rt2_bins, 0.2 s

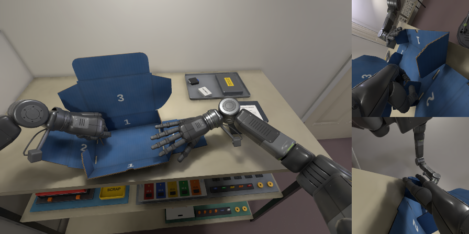R 447 -97 16, 13 60 -79, -41 76 51, 47, tips 69 88 87, 34 146 93, 6 154 102, -23 145 98, -50 124 82. L 528 148 33, 39 -7 -92, 17 99 -1, 0, tips 23 -38 103, 19 -52 109, 7 -46 61, -10 -43 55, -22 -42 51. Base. Head -13 42. Camera 116 -19 526, 67 -16 -73, -22 -98 2

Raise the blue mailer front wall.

0 137 129 124 126 146 128 126 128 128 128 128 128 128 128 129 127 128 128 128 128 128 128 128 128 128 128 128 128 253 128 128 128 128 128 128 128 128 128 128 128 128 128 128 128 128 128 128 128 128
